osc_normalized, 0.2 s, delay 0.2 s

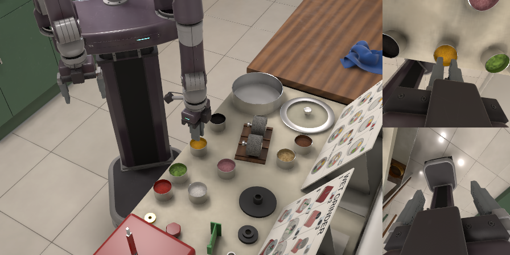R 327 -124 256, 0 0 -100, 0 -100 0, 94. L 388 195 82, -1 0 -100, 75 -66 -1, 14. Camera 1374 61 1070, -72 8 -69, 17 98 -5

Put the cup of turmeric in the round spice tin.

[0.000, 0.000, 0.000, 0.000, 0.000, 0.000, -1.00, 0.000, 0.000, 0.000, 0.000, 0.000, 0.000, 0.69]
